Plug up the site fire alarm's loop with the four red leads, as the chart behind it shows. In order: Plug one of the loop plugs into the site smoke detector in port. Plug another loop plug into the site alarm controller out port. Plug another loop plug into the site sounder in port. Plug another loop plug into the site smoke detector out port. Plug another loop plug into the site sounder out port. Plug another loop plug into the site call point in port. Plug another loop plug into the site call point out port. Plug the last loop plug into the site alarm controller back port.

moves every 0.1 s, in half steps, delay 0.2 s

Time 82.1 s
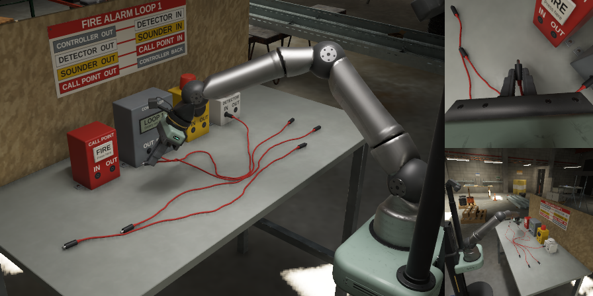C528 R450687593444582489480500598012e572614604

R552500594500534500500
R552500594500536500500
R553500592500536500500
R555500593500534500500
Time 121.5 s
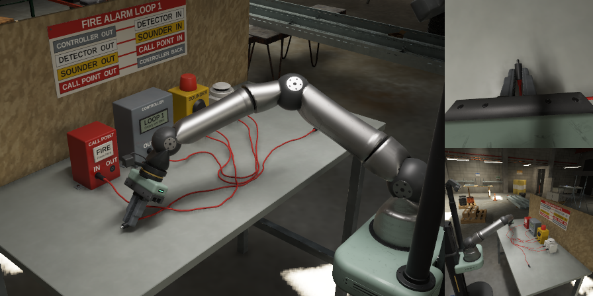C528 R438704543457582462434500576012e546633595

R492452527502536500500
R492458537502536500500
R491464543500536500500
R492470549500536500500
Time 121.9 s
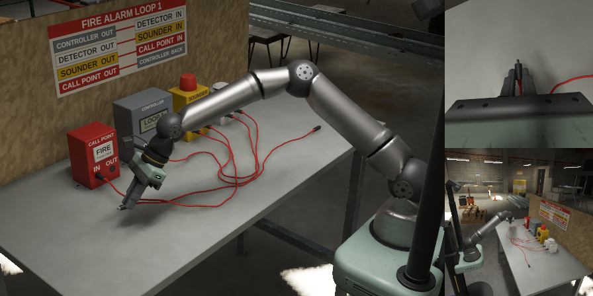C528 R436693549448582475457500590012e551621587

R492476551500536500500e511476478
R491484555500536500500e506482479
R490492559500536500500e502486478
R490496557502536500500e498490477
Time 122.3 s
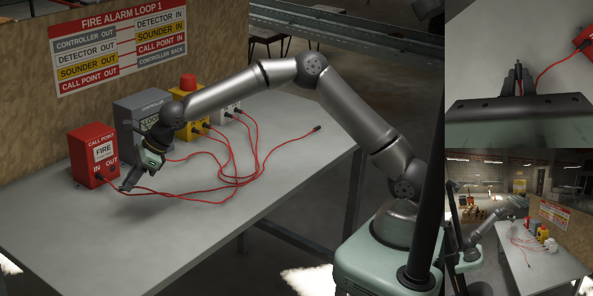C528 R435687560443582490483500599012e553615582

R492500560502538500500
R490504557500536500500
R491506555500536500500
R490512557500536500500
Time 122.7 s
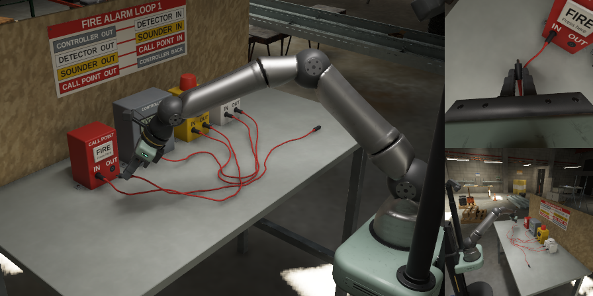C528 R433687573443582506511500599012e552614578

R491516553502536500500
R490524551502536500500
R488530547500536500500
R488536540500536500500
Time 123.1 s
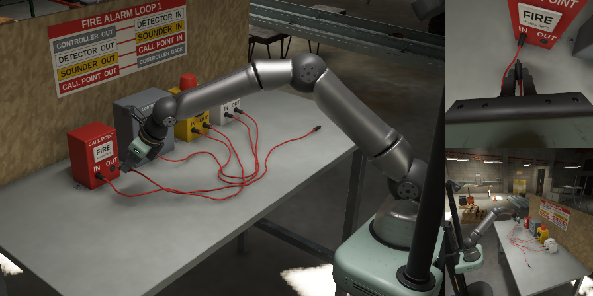C528 R431690585447582522538500593012e548617573

R489538534502534500500
R489536522502528500500
R493530515500518500500
R494518507500508500500
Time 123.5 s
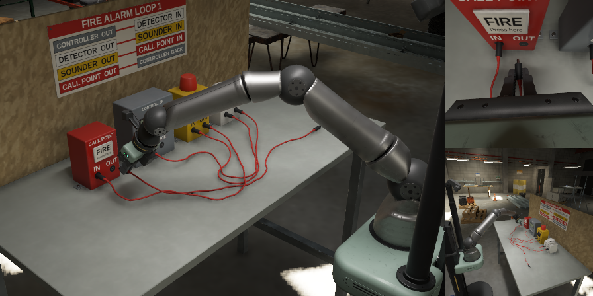C528 R428698593454582535561500579012e541624569

hold
hold
hold
R490500510
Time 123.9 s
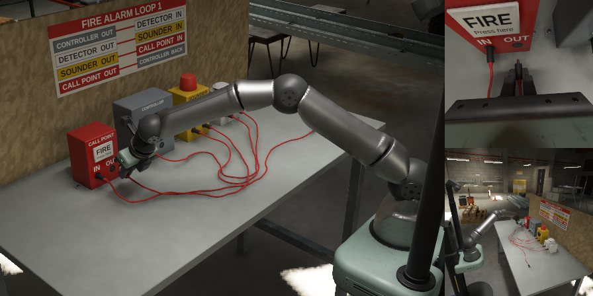C528 R427701595456582538565500576012e539627568

R480500520
R479502522
R484500517
R485498513
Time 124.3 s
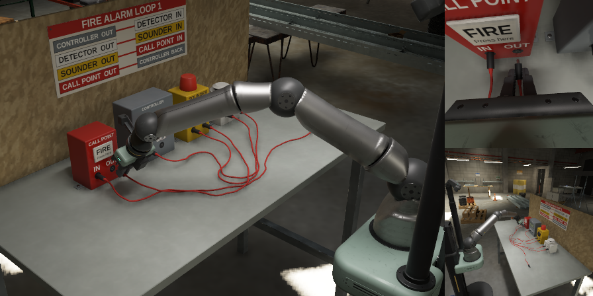C528 R424701598456582538565500576012e537631570

R485500511
R487500512
R487498514
R485498513
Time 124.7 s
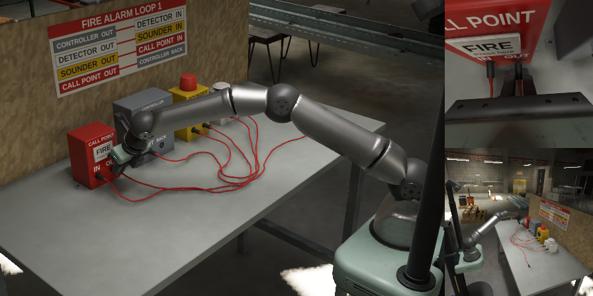C528 R421701600457582537565500576012e535635571

R483498515
hold
hold
R495498503
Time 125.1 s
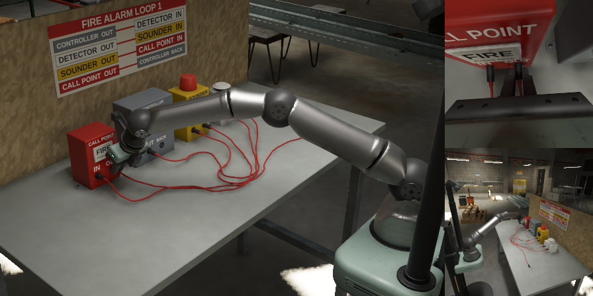C528 R420701601458583537565500576012e534638571

R500500500
R502500498
hold
hold
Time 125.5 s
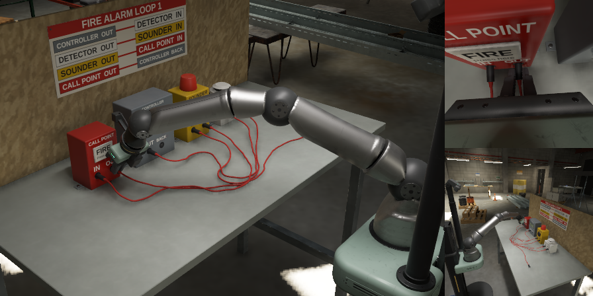C528 R420701601456582538565500576012e535636571

R502500500500502500520
hold
hold
hold
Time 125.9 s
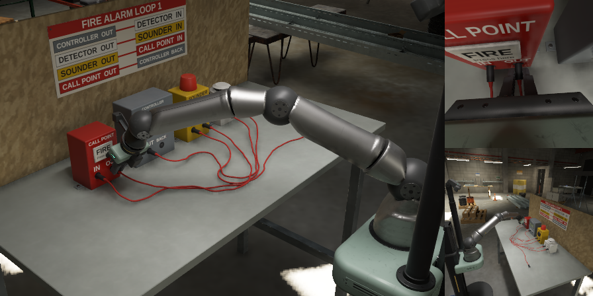C528 R421701601456582538566500575032e535636571

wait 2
R514480493
R531460488500504500500
R558446497500514500500
R579452512498522498500
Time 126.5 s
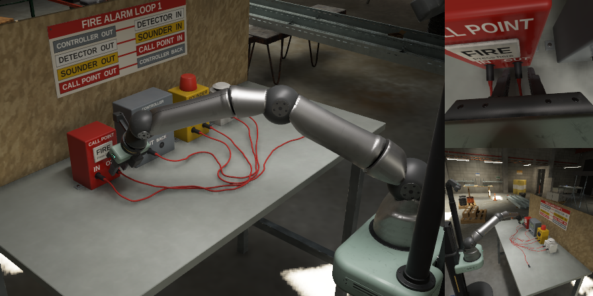C528 R423698600456582538566500575032e538630570

R592460529498526498500e557426499
R595474544500528500500e556436503
R594488552500528500500
R593496556500528498500
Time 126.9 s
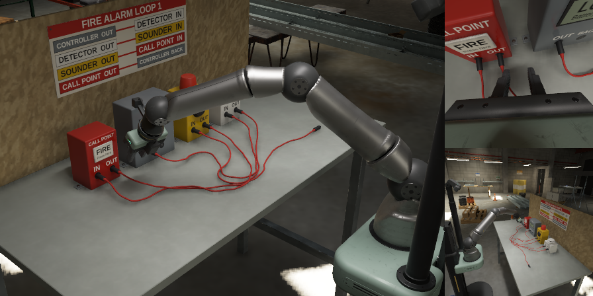C528 R440689604463582544578500563032e550614569

R592500559500528498500
R592500559500528500500
R592500559500528500500
R592500559498526498500
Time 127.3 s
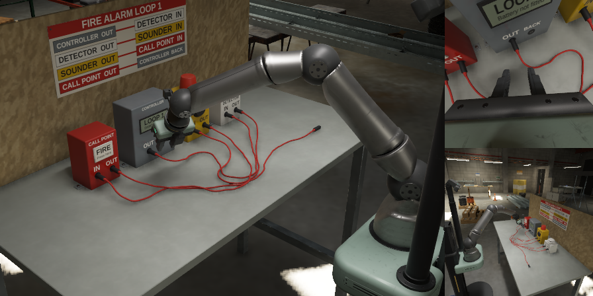C528 R461688616473582551589500546032e560605569

R592500559498526498500
R592500558500528500500
R590502557500528500500
R592500558500528498500
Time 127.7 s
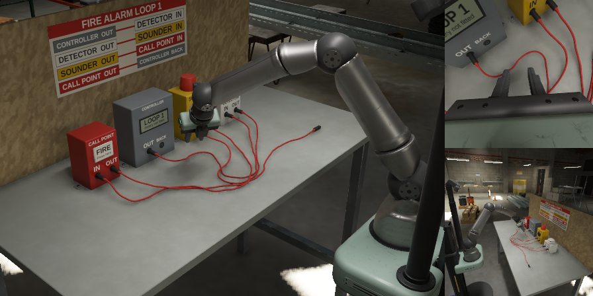C528 R482688629484582555596501527032e568599569

R592500558500526498500
R590500557500526500500e530486514
R592500558500528500500e529488516
R592500558500528498500
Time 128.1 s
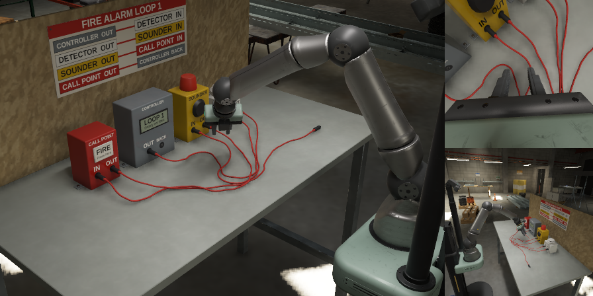C528 R502688641496582557600500506032e575595571

R591500555500526498500
R591500555500526500500
R592500558500528500500
R592500558500528500500
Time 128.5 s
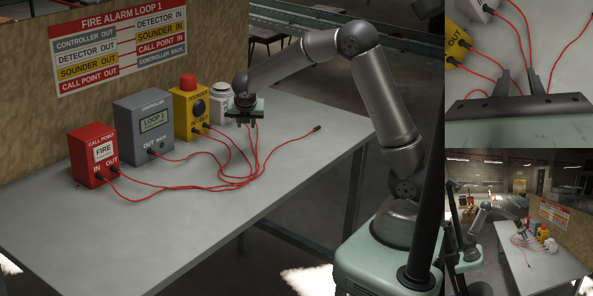C528 R523688654508582557599500485032e580594573

R591500555500528500500
R591498555500528500500
R591500555500526498500
R591502555500526498500
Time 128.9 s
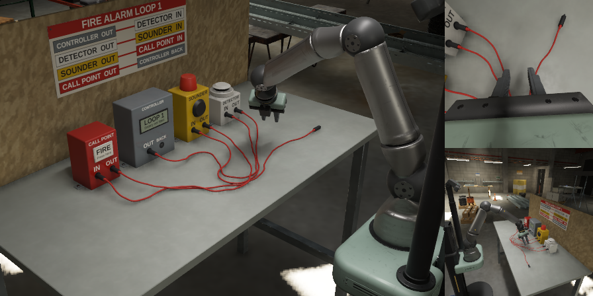C528 R543688666520582554594501465032e584593577

R591506555500526500500
R589512555500526500500
R587524552500528500500
R580536547500526500500
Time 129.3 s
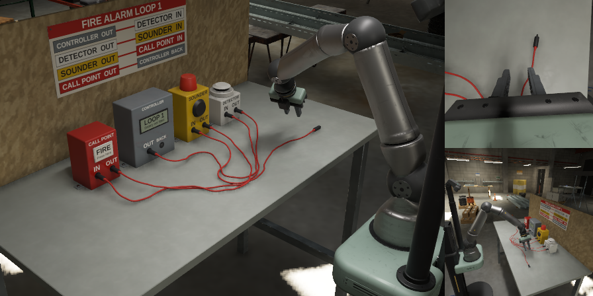C528 R564689678531582549585500447032e585595583

R560540535500520500500
R538536522500512500500
R516520511500506500500
R505506503
